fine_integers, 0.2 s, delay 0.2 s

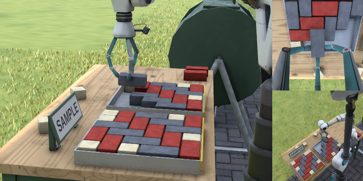R 487 -276 102, -3 0 -100, 65 76 -2, 49, tips 0 -33 198, 29 16 199, -23 14 198. Base. Camera 502 1377 518, -3 -96 -28, -100 3 2
48730,-27615,10161,-10818,-29180,154,4891,0,-3261,19837,2900,1632,19921,-2289,1370,19816,0,0,0

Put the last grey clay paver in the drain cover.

48874,-27325,9950,-10794,-29134,96,3417,100,-767,19136,-189,-977,18619,-646,209,19265,1,-1,1
